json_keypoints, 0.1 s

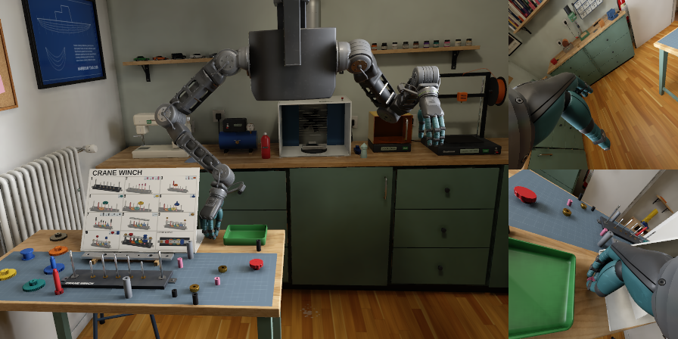R 337 -299 22, 0 -1 -100, 90 -43 0, 6, tips 16 39 122, 23 59 124, 6 60 124, -10 41 61. L 303 439 353, 0 0 -100, -100 0 0, 96, tips 15 12 123, 21 -106 124, 4 -106 125, -13 -107 122. Base. Camera 1691 -8 660, -96 -9 -28, -8 100 -5
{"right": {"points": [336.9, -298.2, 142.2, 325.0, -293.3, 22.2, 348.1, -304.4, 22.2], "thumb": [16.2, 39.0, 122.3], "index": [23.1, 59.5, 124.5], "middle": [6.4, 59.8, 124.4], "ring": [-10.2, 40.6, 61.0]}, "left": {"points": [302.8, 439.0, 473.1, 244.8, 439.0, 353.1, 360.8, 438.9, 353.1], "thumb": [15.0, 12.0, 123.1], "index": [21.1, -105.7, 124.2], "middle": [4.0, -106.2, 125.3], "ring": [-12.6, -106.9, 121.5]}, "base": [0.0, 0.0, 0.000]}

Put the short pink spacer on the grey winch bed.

{"right": {"points": [332.0, -291.5, 163.1, 322.6, -287.8, 43.1, 340.7, -296.4, 43.1], "thumb": [17.0, 48.9, 118.3], "index": [22.1, 52.7, 122.4], "middle": [6.2, 54.2, 122.0], "ring": [-10.2, 41.2, 58.3]}, "left": {"points": [302.9, 439.0, 473.1, 244.8, 438.9, 353.1, 360.8, 438.8, 353.1]}, "base": [0.0, 0.2, 0.000]}
